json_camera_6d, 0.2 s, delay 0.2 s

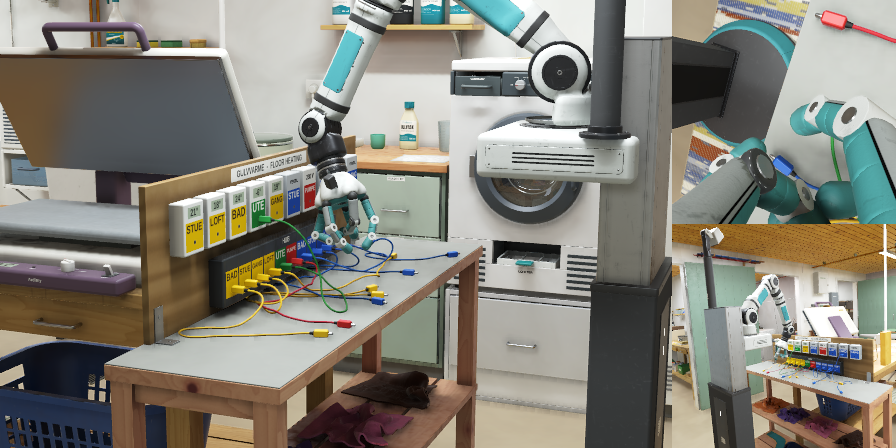R 38 43 2132, 28 94 -19, -42 30 86, 39, tips 0 28 101, 19 -6 146, 16 22 108, -16 22 108, -20 -6 146. Base. Camera 562, 0 -98 -18
{"arm": {"position": [0.038, 0.043, 2.132], "rotation": [-0.862, 0.159, -0.481, -0.423, 0.296, 0.856], "gripper": 0.039, "thumb": [0.000, 0.028, 0.101], "index": [0.019, -0.006, 0.146], "middle": [0.016, 0.022, 0.108], "ring": [-0.016, 0.022, 0.108], "little": [-0.020, -0.006, 0.146]}, "base": [0.000, 0.000, 0.000]}

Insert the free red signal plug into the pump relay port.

{"arm": {"position": [0.015, 0.091, 2.064], "rotation": [-0.669, 0.167, -0.725, -0.659, 0.317, 0.682], "gripper": 0.039, "thumb": [0.000, 0.028, 0.100], "index": [0.019, -0.005, 0.146], "middle": [0.016, 0.022, 0.108], "ring": [-0.016, 0.022, 0.108], "little": [-0.019, -0.006, 0.146]}, "base": [0.000, 0.000, 0.000]}
